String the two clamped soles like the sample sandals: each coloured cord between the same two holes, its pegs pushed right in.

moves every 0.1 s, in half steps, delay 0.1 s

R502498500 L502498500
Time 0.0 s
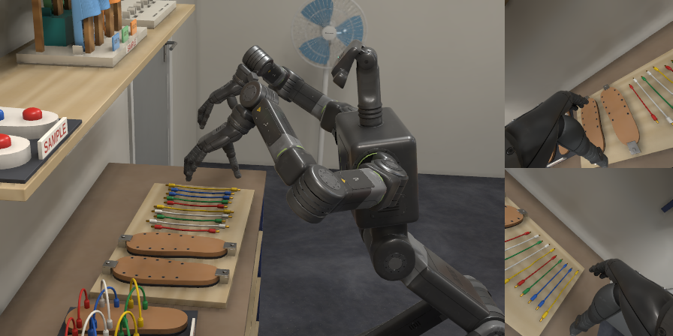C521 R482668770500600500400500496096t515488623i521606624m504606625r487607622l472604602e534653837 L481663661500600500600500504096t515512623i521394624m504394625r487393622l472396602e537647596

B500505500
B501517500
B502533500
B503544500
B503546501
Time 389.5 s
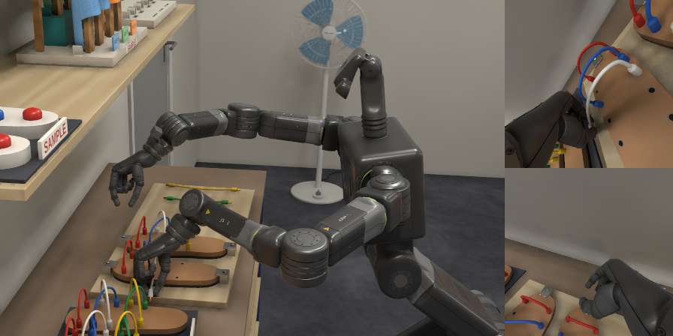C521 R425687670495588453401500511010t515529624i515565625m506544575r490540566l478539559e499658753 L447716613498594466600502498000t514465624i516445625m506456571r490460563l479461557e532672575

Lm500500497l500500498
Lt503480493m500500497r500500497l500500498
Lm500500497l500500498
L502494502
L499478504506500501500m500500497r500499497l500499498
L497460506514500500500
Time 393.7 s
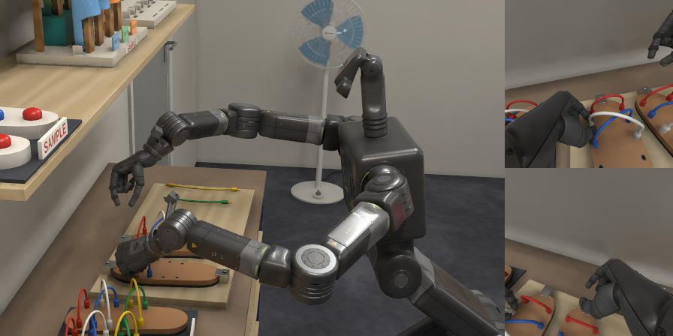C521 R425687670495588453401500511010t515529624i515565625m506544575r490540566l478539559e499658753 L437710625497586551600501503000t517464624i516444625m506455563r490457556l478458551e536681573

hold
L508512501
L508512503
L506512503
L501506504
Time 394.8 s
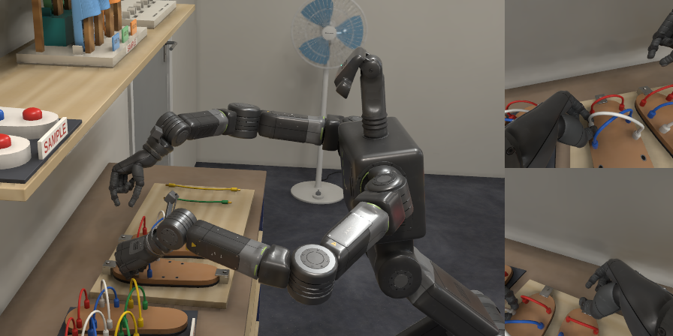C521 R425687669495588453401500511010t515529624i515565625m506544575r490540566l478539559e499658753 L437710625498586550600501503000t517464624i516444625m506455563r490457556l478458551e536681573

Lt500501500i500499500
Lt500501500i499499500
Lt500502499i500499499
Li500498499
Lt499504499i499497499
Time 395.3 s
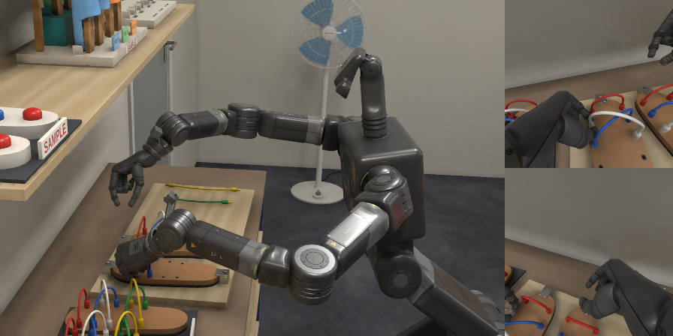C521 R425687670495588453401500511010t515529624i515565625m506544575r490540566l478539559e499658753 L437711625498586550600500503003t517467624i516442626m506455563r490457556l478458551e536681573

Lt499504500i499497500
L501494504496500499500
L503488506490500499500t498504501m500500502r500501501l500501501
L503482506486500500500t498503501m500500504r500501502l500500503
L505480507484500500500t498503502m500500504r500502506l500500503
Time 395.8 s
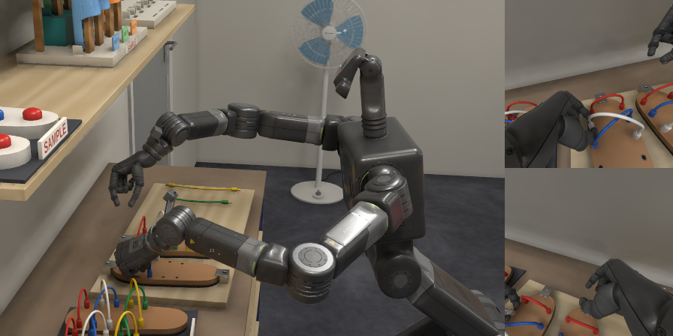C521 R424687669495588453401500511010t515529624i515565625m506544575r490540566l478539559e499658753 L437710626499589546600500503006t515468623i515438625m506455564r490457556l478459552e535680574

L503480506484500500500m500500504r500501504l500501503
L503482506484500500500m500501506l501503504
L503484506488500500500r500500502
R502498502 Lm500501505l501501504
L502496502498500500500t501501500m500500502r500500502l501500502
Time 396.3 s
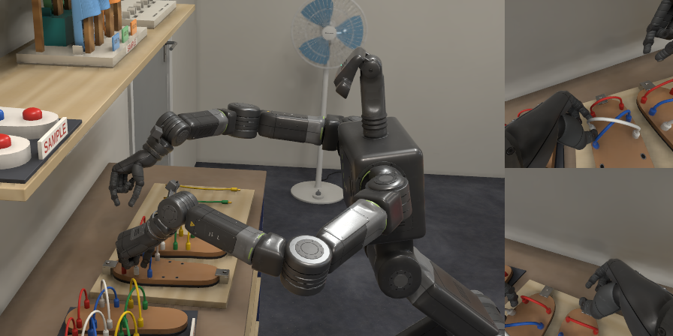C521 R425687670495588453401500511010t515529624i515565625m506544575r490540566l478539559e499658753 L438706626499594535600500503007t514470625i515438625m506456572r490459562l479461557e532677575

Lt502500500m500500502r500500502
Lr500500502l500500501
Lt501494500i500505500r500501503
L504498499t501493500
Li501505500
Lt501494500i501505500
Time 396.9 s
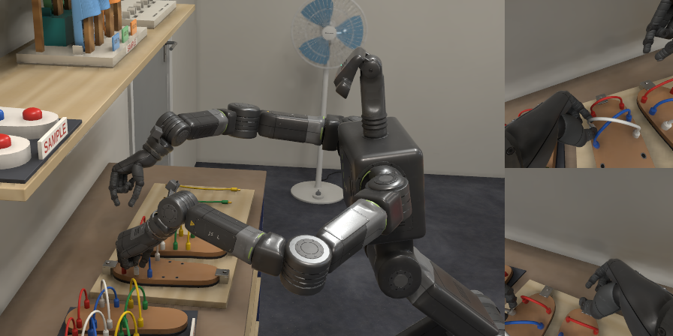C521 R425687670495588453401500511010t515529624i515565625m506544575r490540566l478539559e499658753 L438707626499594534600500503000t515465625i516442626m507457574r490460566l479461559e532676575

Lt500494500i501505500
Lt500494500i501506500
Lt500492499i501506499
Lt500492499i500504499
L502506502t501487496i502513496m500500499r500500499l500500499
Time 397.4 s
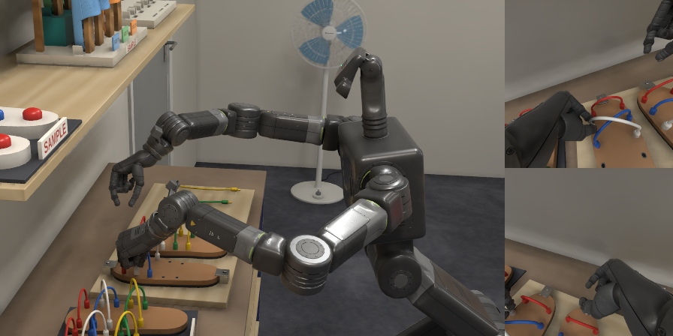C521 R425687670495588453401500511010t515529624i515565625m506544575r490540566l478539559e499658753 L438706626499594535600500503000t515461626i516445627m506457574r490460566l479461559e533676575

L502512502t502478491i504523491m500500497r500500497l501500498
L502520500t503472487i505529487l501500497
L504526501t502477491i504522491m500500497r500500497
L504528501t501483494i503515494m500500497r500500497l501500497
L502528502t500489497i501510497m500500497l500499498e500502500
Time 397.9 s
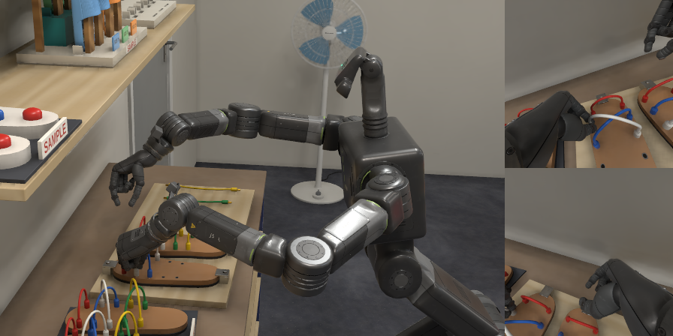C521 R425687670495588453401500511010t515529624i515565625m506544575r490540566l478539559e499658753 L438708626498594535600501503000t515460625i516447626m507456570r490460563l479461557e533677575

L502526500r500499498
L502526498t500489496m499500500r500499500l500499500
L504526497i502510497m500500501
L508526497l500500501
hold
